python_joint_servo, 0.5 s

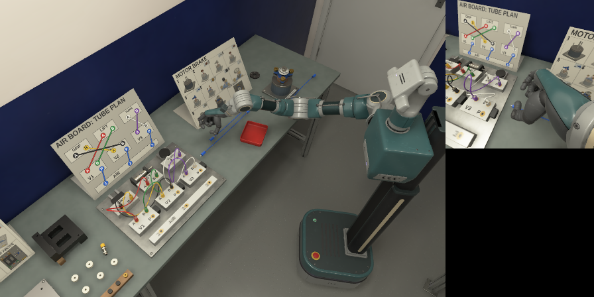R joints 60 17 -35 76 25 -78 68, 753 -70 990, 24 44 -87, 87 -49 0, 16, tips 17 25 106, 17 69 108, 7 44 75, -10 41 66, -21 39 60. Torso joints 656. Base. Camera 543 871 2100, 9 -61 -79, -99 -15 0
arm.servo_j([1.054, 0.290, -0.606, 1.318, 0.432, -1.355, 1.189])
arm.gripper.move(0.016)
arm.move_thumb(0.017, 0.025, 0.106)
arm.move_index(0.017, 0.069, 0.108)
arm.move_middle(0.007, 0.044, 0.075)
arm.move_ring(-0.010, 0.041, 0.066)
arm.move_little(-0.021, 0.039, 0.060)
torso.move(0.656)
base.move(0.000, 0.000, 0.000)

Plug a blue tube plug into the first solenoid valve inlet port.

arm.servo_j([0.875, 0.283, -0.628, 1.251, 0.347, -1.129, 1.206])
arm.gripper.move(0.017)
